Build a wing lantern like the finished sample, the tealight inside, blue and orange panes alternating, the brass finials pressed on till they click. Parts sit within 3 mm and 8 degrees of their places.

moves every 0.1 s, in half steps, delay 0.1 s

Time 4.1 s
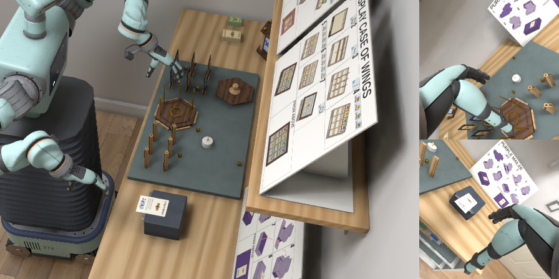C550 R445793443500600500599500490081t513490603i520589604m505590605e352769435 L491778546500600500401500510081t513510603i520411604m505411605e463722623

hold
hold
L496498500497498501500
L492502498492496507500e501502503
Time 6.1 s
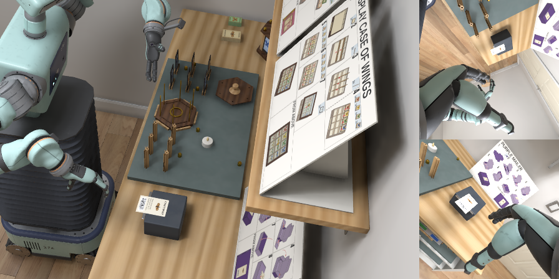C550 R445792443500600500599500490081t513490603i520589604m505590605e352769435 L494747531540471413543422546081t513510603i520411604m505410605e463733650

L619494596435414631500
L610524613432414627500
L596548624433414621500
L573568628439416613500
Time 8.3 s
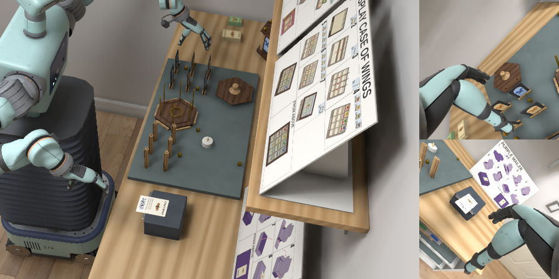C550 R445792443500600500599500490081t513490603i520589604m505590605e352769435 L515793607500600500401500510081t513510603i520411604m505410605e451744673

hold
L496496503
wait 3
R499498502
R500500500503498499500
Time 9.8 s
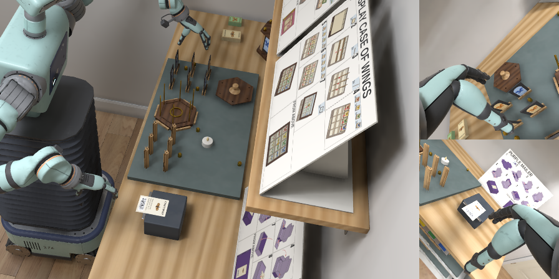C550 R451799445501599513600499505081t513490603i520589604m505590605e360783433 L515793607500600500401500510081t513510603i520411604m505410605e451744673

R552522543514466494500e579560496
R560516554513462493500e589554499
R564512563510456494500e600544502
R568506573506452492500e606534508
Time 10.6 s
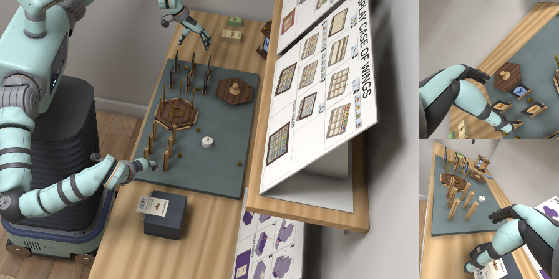C550 R480805473493597524574489567081t513490603i520589604m505590605e407798435 L515793607500600500401500510081t513510603i520411604m505410605e451744673

R546472580490452488500e599474526
R539470577488456489500e591466529
R533470567488460489500e577464529
R526468559488466489500e567462528
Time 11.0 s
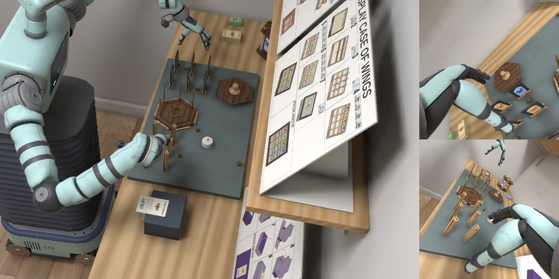C550 R490801488493599514548491587081t513490603i520589604m505590605e422793439 L515793607500600500401500510081t513510603i520411604m505410605e451744673

R520470549488470489500e554464526
R514474539488476492500e544466523
R510480528492482494500e533472519
R506484519494488495500e522482514
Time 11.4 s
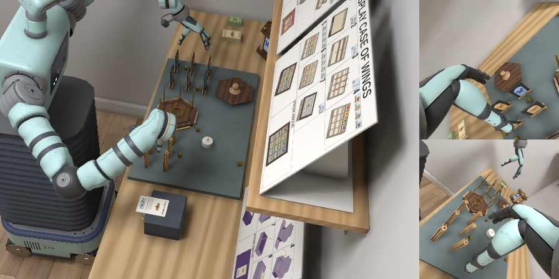C550 R495795499498600502524498597081t513490603i520589604m505590605e436783445 L515793607500600500401500510081t513510603i520411604m505410605e451744673

R502488510496492495500e513490509
R498494504
R497496501500500500500
hold
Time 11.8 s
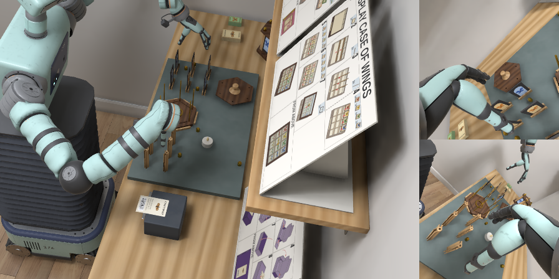C550 R496793501500600500519500598081t513490603i520589604m505590605e438781446 L515793607500600500401500510081t513510603i520411604m505410605e451744673

hold
hold
hold
R496494500
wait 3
R499516502500486500500t500504501i500492501m500495500 L502496479499502502500t500496501i500508501m500505500
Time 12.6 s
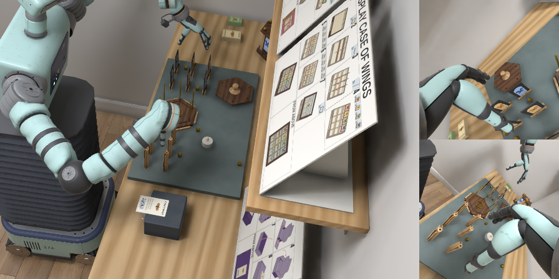C550 R496793501500600500519500598081t513490603i520589604m505590605e437781446 L515793607500600500401500510081t513510603i520411604m505410605e451744673

R498538504500468500500t500510501i500487501m500489500 L509496453501504503500t500490501i500513501m500511500
R498568504500446500500t500511501i500487500m500488500 L518498417501508503500t500489501i500514500m500512500
R500586504502430501500t500513500i500489500m500488500 L527498388501510503500t500487500i500509500m500512500
R501574503503438499500t500511500i500488500m500488500 L528502372501512503500t500496500i500505500m500505500
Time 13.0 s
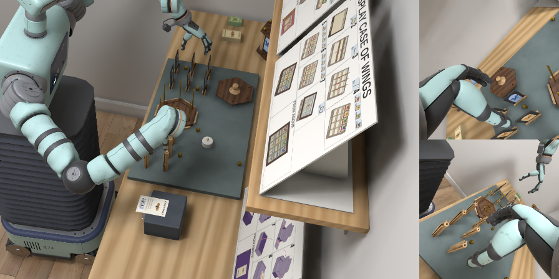C550 R496804502500600500488500599064t513500605i520575605m505578605e442788451 L518793594498600500401498515064t513500605i520425605m505422605e462743660

R498548504501458498500t500512500i500495500m500488500 L527510370499512502500t500495500m500505500
R495524502498480499500t500505500i500495500m500495500 L527534370499512502500t500496500i500503500m500502500
R495506502498494499500t500504500i500496500m500495500 L526562372500512500500t500485499i500507499m500507499
Rt500503500 L526586372500512500500t500498500i500501500m500501500
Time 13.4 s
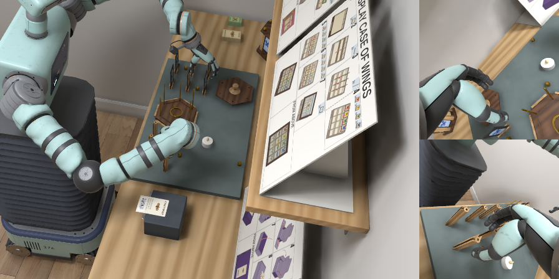C550 R496814502500600501462499592044t513511605i520567605m505567605e444791454 L524797569495600501403495522054t513495605i520429605m505427605e472746642

Rt500504500m500497500 L528598372499512502500t500502500i500497500
Rt500504500i500497500m500498500 L526602385497512501500
Rt501513498i500493499m500493498 L519598402498510499500i500498500
Rt500501500i500501500m500499500 L511574440499506497500
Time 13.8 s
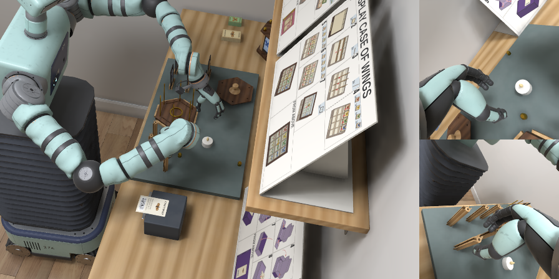C550 R496815502500600500461500592036t513514605i520563605m505564605e444791454 L530818541492600503405491531050t513492605i520429605m505428605e478761614

Rm500501500 L502548474
L500524496497502496500
Ri500501500m500502500 L498508504
L498500504
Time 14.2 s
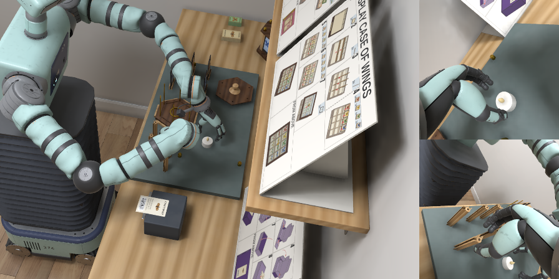C550 R496814502500600500462500592034t513516605i520564605m505563605e444791454 L532830533493600503406492534052t513493605i520428605m505428605e477771604

Rt500499500
hold
hold
hold
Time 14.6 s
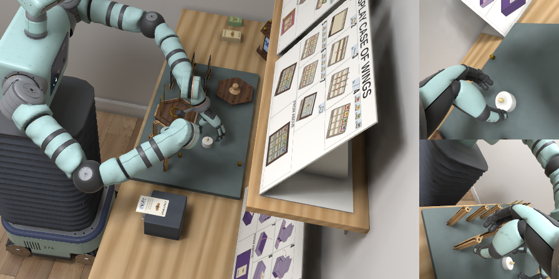C550 R496814502500600500462500592036t513515605i520563605m505564605e444791454 L532831532493600503406493534052t513493605i520428605m505428605e477771604

hold
R498496504
L497496505
R498498504
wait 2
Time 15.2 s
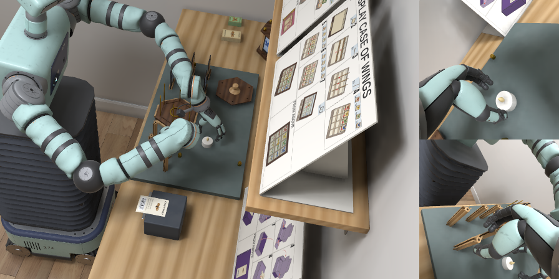C550 R496815502500600500462500592036t513515605i520563605m505564605e444791454 L532831533493600503406493534052t513493605i520428605m505428605e477771604

hold
R498506504t500505500i500495500m500495500 L496506503t500495500i500505500m500505500
R500518504 L495518502
R500526504t500505500i500495500 L496528503t500495500i500505500m500505500e497514489
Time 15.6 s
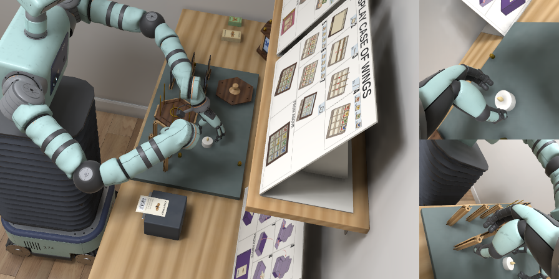C550 R497817503500600500462500592029t513518605i520560605m505560605e444792455 L532833533493600503406493534045t513490605i520432605m505432605e477772604

R499530502t500505500i500495500m500496500 L496532503t500496500i500505500m500505500
R497526501498500499500t500504500i500495500m500496500 L497524501t500496500i500505500m500505500
R496516503t500504500i500495500m500496500 L497516501t500496500i500505500m500505500
R496506503t500504500i500495500m500496500 Lt500496500i500505500m500505500
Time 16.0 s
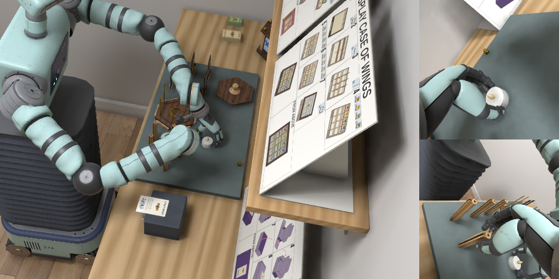C550 R497823503500600500462500592019t513523605i520554605m505556605e443796456 L532839533493600503406493534035t513485605i520438605m505437605e476775603

Rt500504500i500495500m500496500 Lt500496500i500505500m500505500
R499496502t500505500i500495500m500496500 Lt500498500i500501500m500501500
R499496502t500505500i500494500m500495500 L496498503
Rt499500500i500494500m500501500 Lm500500499
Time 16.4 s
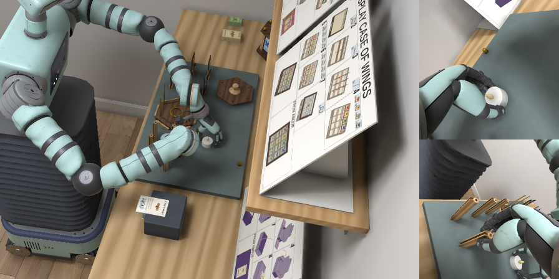C550 R497823503500600500462500592011t513527605i520548606m505552606e443796456 L532839533493600503406493534034t513485605i520439605m505439606e476775603

Ri500494500m500501500 Lt500497499
Rt500505499i500499499m500497499
hold
Rt501506499i500501499 L496494503
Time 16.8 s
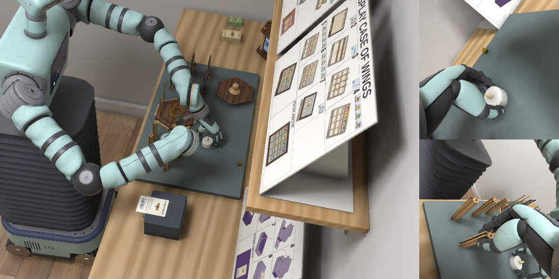C550 R497823503500600500462500592009t513527605i520545605m505553606e443796456 L532839533493600503406493534034t513485604i520438605m505438605e476775603

L496478503
Ri499499500 L498458504
Rt500504499 L494430508500498500500
L485406515500496500500
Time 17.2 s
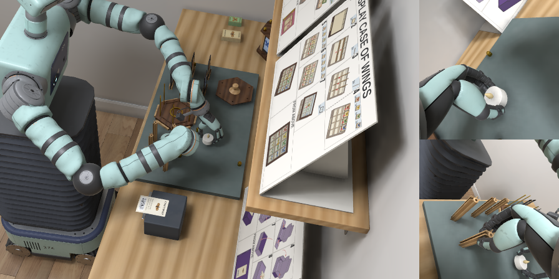C550 R497823503500600500462500592009t513528605i520545605m505553606e443796456 L531831533493600502406493533034t513485604i520438605m505438605e477770605

L466394539500490500500
L443396563500484500500e500412574
L426414581500478500500
L419438591501476503500
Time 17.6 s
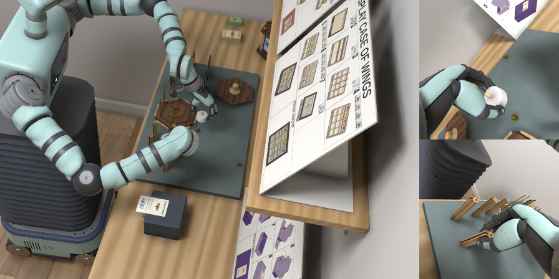C550 R497823503500600500462500592008t513528605i519545605m505553606e443796456 L521810545495600501403495522034t513485604i520438605m505438605e476752621

L418470593501476503500
L423500588501476503500
L439538570503480504500
L457570548503486504500
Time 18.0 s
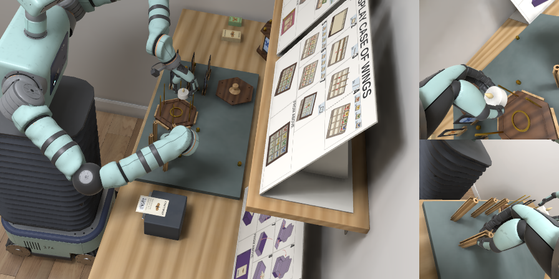C550 R496823503500600500462500592009t513528605i519545605m505553606e443796456 L505810563494600499400494506034t513485604i520438605m505438605e473745636

L478588525
L492592507
L497574501
L497548501
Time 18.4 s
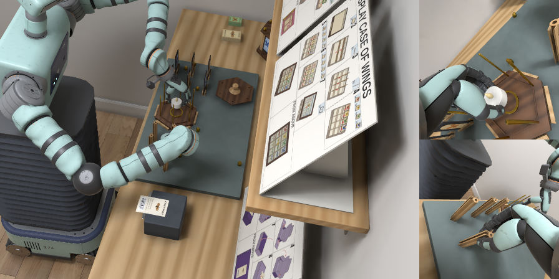C550 R497823503500600500462500592008t513528605i519545605m505553606e443796456 L502828565493600500400493503034t513485604i520438605m505438605e475752636

L496522503
Rt499504499m500496499 L496506503
L497500501
hold
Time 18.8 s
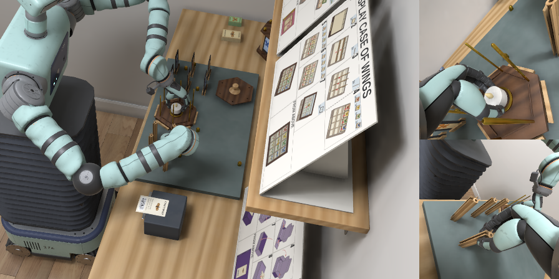C550 R497823503500600500462500592008t513528605i519545605m506553606e443796456 L502833566493600500400493503034t513485604i520438605m505438605e476757635

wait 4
L497498501
L498498499
hold
hold
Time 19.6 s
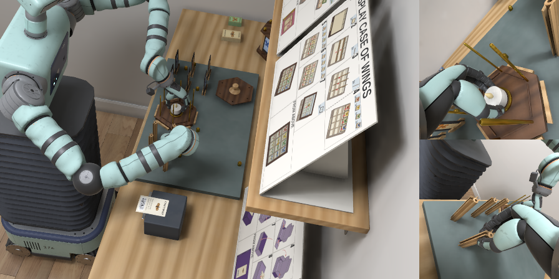C550 R497823503500600500462500592008t513528605i519545605m506553606e443796456 L502833565493600500400493503034t513485604i520438605m505438605e476757635

hold
L498500504498500499500
L500504504496500498500
L501506503
L499506502
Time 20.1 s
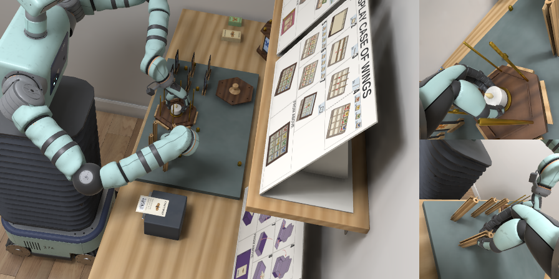C550 R497823503500600500462500592008t513528605i519545605m506553606e443796456 L503834565494600499400494503034t513485604i520438605m505438605e476758636

L497506501
L497506501
hold
hold
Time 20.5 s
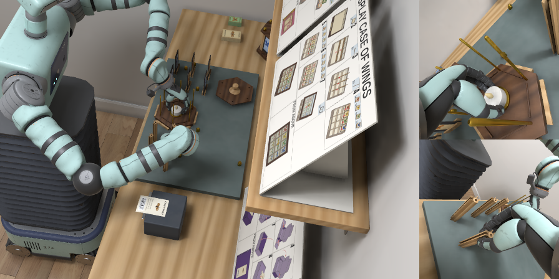C550 R497823503500600500462500592008t513528605i519545605m506553606e443796456 L503836565494600499400494503034t513485604i520438605m505438605e476760635

hold
R497480501 L499500502t500499500
R498458504 Lt499500500i500501500m500500501
R499428506500504500500 Lt500501500i500499500m500499500
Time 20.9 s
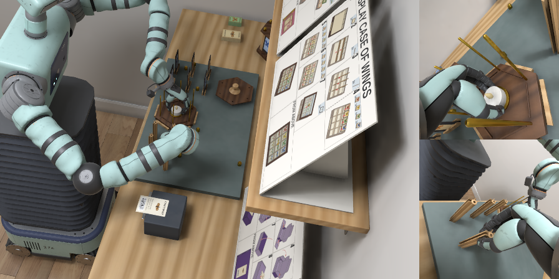C550 R497819503500600500462500592008t513528605i519545605m506553606e444794455 L503836565494600499400494503034t513485604i520438605m505439605e476760635

R499406515500510500500e518452500 L496496503t500502500i500498500m500497500
R501396541500532500500 L496480503t500502500i500497500m500496500
R504400570500558500500 L499458502t500503500i500496500m500496500
R505420590500574500500 L497430501i500495500m500496500
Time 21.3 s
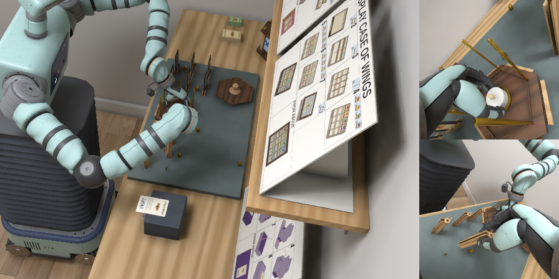C550 R498798511500600499486501599008t513528605i519545605m506553606e446783455 L503832566494600499400494503039t512487604i520436605m505435605e476757636

R504446601500582500500 L496410503i500497500
R505472604503586499500e519490524 L498410508
R505490604503588499500e525490531 L501426516
R506496607501586498500e534474543 L508456549501502498500
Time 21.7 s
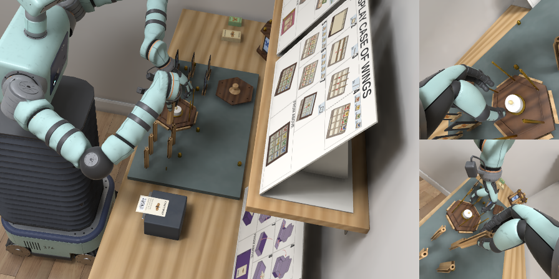C550 R499791530499600499540501592008t513528605i519545605m506553606e449780458 L503816567494600498400494503044t512489604i520433605m505433605e473748639

R506498602502582496500e540462557 L518482586502506496500
R503498581502564496500e533466553 L523494613502508496500
R501498555502542496500 L523496625502508496500
R500500527501522498500 L524498627502506496500
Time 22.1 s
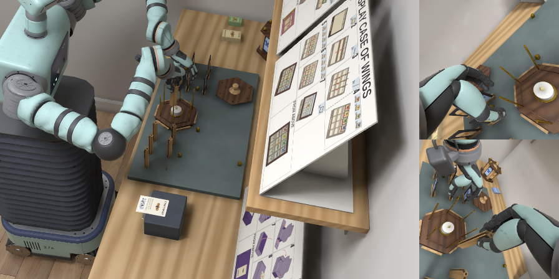C550 R500791551500600500583500556008t513528605i519545605m506553606e458771470 L508812590497600500400497509044t512489604i520433605m505432605e463748661

R497500505 L523498625500506496500
L524498623502508496500
L522500618502508496500
R498498499 L518510591501506498500
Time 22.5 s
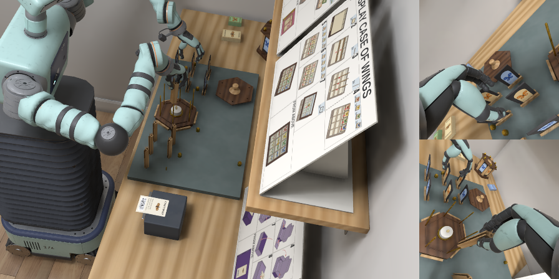C550 R500792551500600500585500553008t513528605i519545605m506553606e458770471 L514812617500600500401500514044t512489604i520433605m505432605e447751679

L512518560501504498500e474504520
L505514530
L499506506
hold
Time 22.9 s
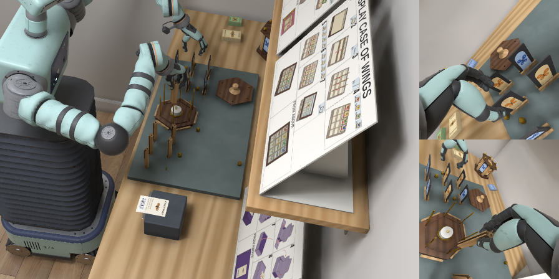C550 R500792552500600500585500553008t513528605i519545605m506553606e459771471 L516816626500600500401500516044t512489604i520433605m505432605e443751682

hold
hold
hold
hold
R497498496 L500496496
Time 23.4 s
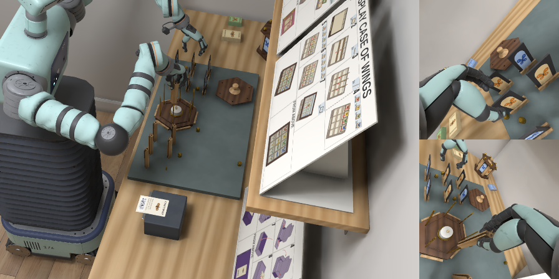C550 R500792552500600500585500553008t513528605i519545605m506553606e459770471 L515816626500600500401500516044t512489604i520433605m505432605e443751682

R497498494 L498496495
hold
hold
hold
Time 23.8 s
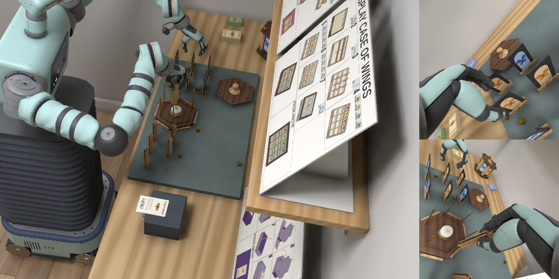C550 R500792551500600500585500553008t513528605i519545605m506553606e458771471 L516816625500600500401500516044t512489604i520433605m505432605e443751682

R496494500497498494500 Lt500494500i500505500m500505500
R494494499497496489500 Lt500489500i500511500m500510500
R494498499497498492500 Lt500497500i500504500m500504500
R496502498 Lt500497500i500501500
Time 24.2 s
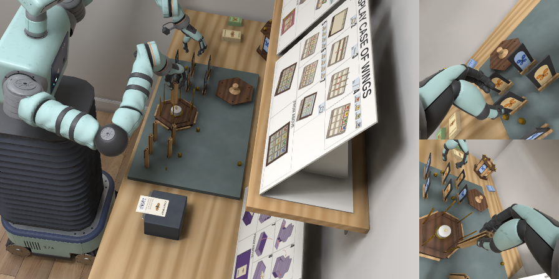C550 R500792551506600498584496555008t513528605i519545605m506553606e458771470 L516816625500600500401500516030t513482604i520440606m505439605e443751682

R498504499 Li500503500m500502500
R498506499 Lt500496500i500505500m500504500
R498506499 Lt500496500i500505500
R496506498 Lt500496500m500504500
